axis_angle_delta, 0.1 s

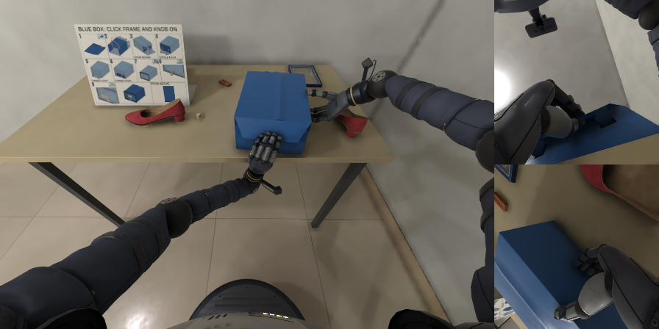R 719 -215 92, 21 97 -14, 33 -20 -92, 80, tips 21 -6 124, 21 89 126, 4 88 125, -13 86 122, -27 85 110. L 538 -89 92, 57 -39 72, 76 -9 -65, 0, tips 14 -39 124, 20 -50 125, 4 -52 125, -13 -52 121, -29 -49 109. Base. Head 0 50. Camera 125 1 458, 65 0 -76, 0 -100 0

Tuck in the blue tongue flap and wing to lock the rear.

right position: 0.0 0.2 -0.7; rotation: -0.71 0.30 0.64 0.6; gripper: 6.6; thumb: -0.5 0.7 0.1; index: 0.0 0.2 0.0; middle: 0.0 0.1 0.0; ring: 0.0 0.0 0.0; little: -0.1 0.3 -0.1
left position: 0.1 -0.2 0.0; rotation: -0.40 0.82 -0.41 1.2; gripper: 0.0; thumb: 0.4 -2.6 -1.1; index: 0.0 1.0 -0.4; middle: 0.1 0.4 -0.1; ring: 0.1 0.5 -0.2; little: 0.2 0.4 -0.2
base: 0.0 0.0 0.0
head: 0.2 0.0
